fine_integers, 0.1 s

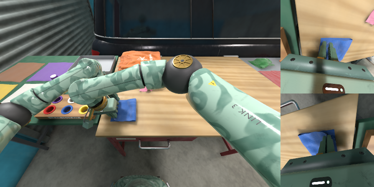R 422 131 826, 9 -23 -97, 0 97 -23, 2. L 525 137 827, -9 -37 -92, 0 -93 37, 9. Base. Head 0 49. Camera 197 0 1250, 66 0 -75, 0 -100 0
42221,13099,82643,-95,30308,-3498,218,52465,13720,82747,27558,-260,-1193,869,0,0,0,0,8501

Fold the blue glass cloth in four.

42275,13213,82738,-93,30313,-3512,1618,52418,13882,82837,27568,-267,-1188,2369,3,-8,-1,0,8478
